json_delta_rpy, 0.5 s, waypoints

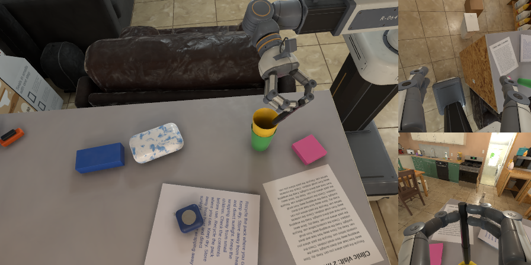R 346 -596 291, 92 27 -29, 32 -94 14, 9, tips 0 -15 129, 12 10 130, -12 11 131. L 547 -54 318, 22 -34 -92, -25 -93 28, 126, tips 0 75 145, 12 -74 147, -12 -74 147. Camera 670 -778 777, -50 -7 -87, 2 100 -9

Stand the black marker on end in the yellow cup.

{"right": {"position": {"x": -47.3, "y": -9.7, "z": 1.4}, "rotation": {"roll": 3.0, "pitch": -9.3, "yaw": -0.3}, "grip": 0.00, "thumb": {"thumb_x": 0.0, "thumb_y": 5.4, "thumb_z": -2.8}, "index": {"index_x": 0.0, "index_y": -3.8, "index_z": -1.8}, "middle": {"middle_x": 0.0, "middle_y": -4.3, "middle_z": -1.9}}, "left": {"position": {"x": -0.2, "y": -0.1, "z": 0.1}, "rotation": {"roll": 0.0, "pitch": -0.1, "yaw": 0.0}}}
